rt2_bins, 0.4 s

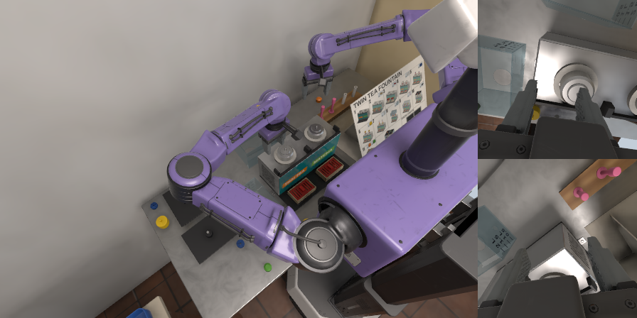R 518 -239 244, 0 0 -100, -47 -88 0, 77. L 427 50 249, 3 0 -100, 3 -100 0, 52. Base. Camera 5 389 1004, 50 -23 -83, -58 -80 -13

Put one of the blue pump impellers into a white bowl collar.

0 128 128 128 128 128 128 46 163 209 101 129 105 158 113 128 128 128
